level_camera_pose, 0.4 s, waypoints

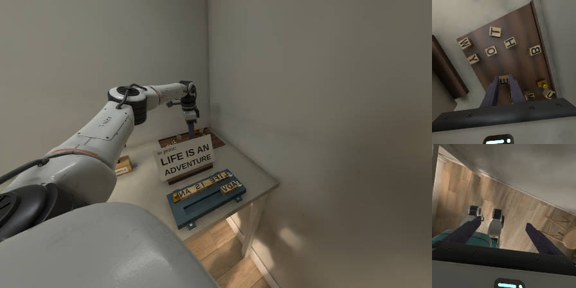R 272 228 -76, 0 100 0, 70 0 -71, 128. L -127 406 656, 0 100 0, -28 0 96, 27. Base. Head 45 34. Camera 454, 0 56 83, 100 0 0
R568557231500600500570500429128 L468602414500600500472500596027 B500500500 E500500

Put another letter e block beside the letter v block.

L476572396499600503464497593000 E499500
